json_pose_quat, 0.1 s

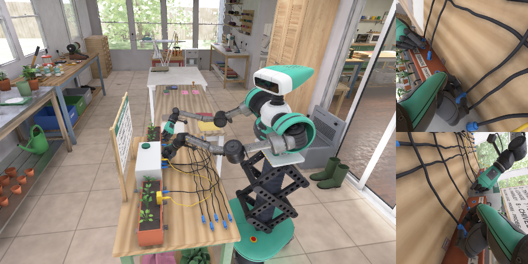R 666 -321 33, 56 3 -82, -5 100 1, 2, tips 18 34 106, 18 57 108, 6 45 63, -10 43 56, -22 42 51. L 663 -66 24, 55 42 -72, -16 90 40, 2, tips 19 -34 107, 19 -57 108, 7 -45 63, -10 -43 56, -22 -42 51. Base. Camera 640 1030 864, -14 -86 -49, -99 14 3
{"right": {"position": [0.666, -0.321, 0.033], "rotation": [0.296, -0.022, 0.955, 0.011], "gripper": 0.002, "thumb": [0.018, 0.034, 0.106], "index": [0.018, 0.057, 0.108], "middle": [0.006, 0.045, 0.063], "ring": [-0.010, 0.043, 0.056], "little": [-0.022, 0.042, 0.051]}, "left": {"position": [0.663, -0.066, 0.024], "rotation": [0.300, -0.014, 0.928, 0.222], "gripper": 0.002, "thumb": [0.019, -0.034, 0.107], "index": [0.019, -0.057, 0.108], "middle": [0.007, -0.045, 0.063], "ring": [-0.010, -0.043, 0.056], "little": [-0.022, -0.042, 0.051]}, "base": [0.000, 0.000, 0.000]}

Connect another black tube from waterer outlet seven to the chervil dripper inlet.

{"right": {"position": [0.670, -0.320, 0.036], "rotation": [0.329, -0.013, 0.944, 0.040], "gripper": 0.000, "thumb": [0.019, 0.041, 0.103], "index": [0.020, 0.050, 0.104]}, "left": {"position": [0.666, -0.066, 0.026], "rotation": [0.315, 0.003, 0.924, 0.216], "gripper": 0.000, "thumb": [0.019, -0.045, 0.101], "index": [0.021, -0.046, 0.102], "middle": [0.007, -0.045, 0.062], "ring": [-0.010, -0.042, 0.056], "little": [-0.021, -0.042, 0.051]}}
